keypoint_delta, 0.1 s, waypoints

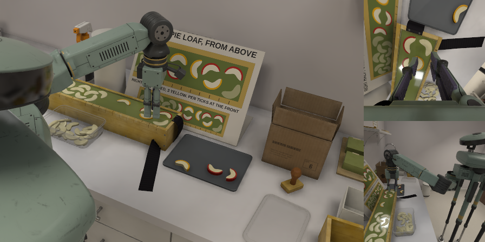R -38 604 928, 0 100 0, -15 0 -99, 30. Base. Camera 723, 4 57 82, 100 -8 0

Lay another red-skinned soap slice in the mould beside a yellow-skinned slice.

R568492448510501503492501498 B500500500
